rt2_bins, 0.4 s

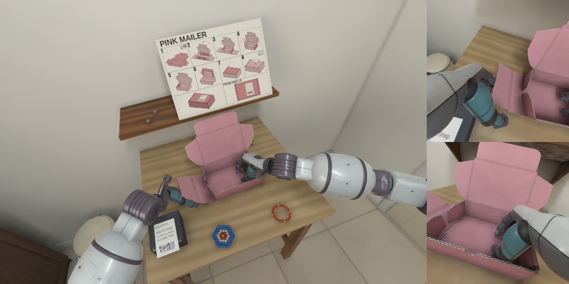R 755 -97 804, 12 36 -93, 99 -2 12, 23, tips 24 39 152, 30 83 154, 6 82 152. L 708 169 845, -6 -65 -76, -83 -39 40, 79, tips 21 -8 153, 30 -108 155, 6 -108 154. Base. Camera 293 122 1551, 68 -16 -71, -33 -94 -11

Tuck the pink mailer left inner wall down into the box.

0 128 128 128 128 128 128 191 128 129 128 128 128 128 128 128 128 129 127 129 130 107 117 85 128 128 128 128 128 128 128 128 128 128 128 128
